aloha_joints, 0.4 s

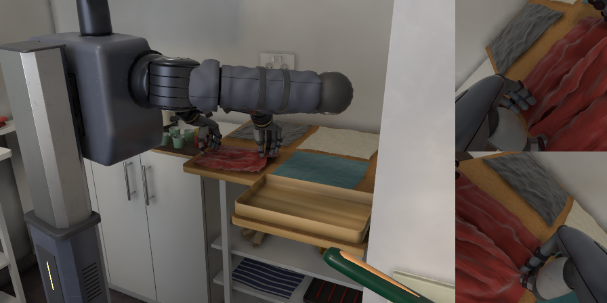R joints 82 50 -105 118 39 -55 68, 508 -142 900, 1 0 -100, 95 33 1, 1, tips 15 33 124, 20 47 124, 5 52 124, -13 47 121, -27 49 109. L joints 63 29 -90 121 24 -91 90, 457 42 889, 3 0 -100, -100 1 -3, 47, tips 15 -15 124, 21 -78 125, 4 -77 125, -12 -78 122, -27 -80 110. Torso joints 721. Base. Camera -543 -867 1421, 71 59 -37, 63 -78 -3
[1.098, 0.513, -1.569, 2.108, 0.421, -1.582, 1.570, 0.49, 0.015, -0.015, 0.124, 0.021, -0.078, 0.125, 0.004, -0.077, 0.125, -0.012, -0.078, 0.122, -0.027, -0.080, 0.110, 1.430, 0.867, -1.827, 2.051, 0.689, -0.952, 1.183, 0.01, 0.015, 0.033, 0.124, 0.020, 0.047, 0.124, 0.005, 0.052, 0.124, -0.013, 0.047, 0.121, -0.027, 0.049, 0.109, 0.721, 0.000, 0.000, 0.000]

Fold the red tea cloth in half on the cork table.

[1.087, 0.512, -1.576, 2.097, 0.406, -1.571, 1.572, 0.49, 0.015, -0.015, 0.124, 0.022, -0.078, 0.125, 0.004, -0.077, 0.125, -0.013, -0.078, 0.122, -0.027, -0.080, 0.110, 1.430, 0.867, -1.828, 2.051, 0.689, -0.951, 1.182, 0.01, 0.017, 0.050, 0.118, 0.020, 0.038, 0.121, 0.004, 0.051, 0.123, -0.013, 0.048, 0.121, -0.027, 0.049, 0.109, 0.721, 0.000, 0.000, 0.000]
